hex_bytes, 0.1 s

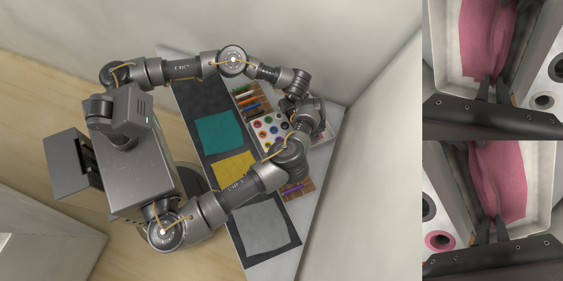R 334 1122 429, 10 99 4, 92 -11 36, 15. L 285 1122 553, 10 99 4, -93 11 -36, 15. Base. Camera 1969, -5 93 35, 100 6 0

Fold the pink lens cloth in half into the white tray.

8038127A97ED7F57FEDDA8017E97AE8187F5800DDC800800800
